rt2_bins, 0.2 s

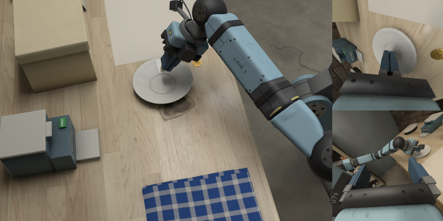R 458 -214 280, 35 94 -7, 85 -34 -40, 94. L 690 16 60, 59 0 -81, -81 0 -59, 1. Camera 750 793 915, -3 -60 -80, -99 15 -7

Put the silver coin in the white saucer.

0 128 128 128 128 128 128 0 131 124 125 128 132 128 255
